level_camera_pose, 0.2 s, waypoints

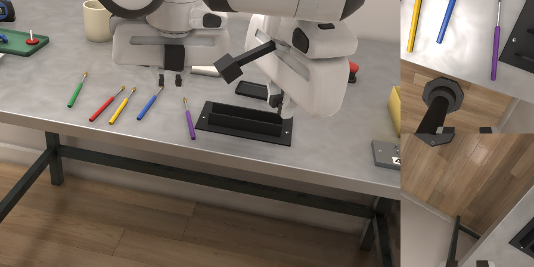R 143 325 579, 0 100 1, -37 -1 93, 16. L -23 383 741, -1 100 2, 99 0 14, 22. Camera 516, 5 56 83, 100 -8 0
R536581395500600501463499593016 L494596435499600502599500514022

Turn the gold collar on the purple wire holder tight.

R536581395500600500463500593016 L492593434499600501599501514022
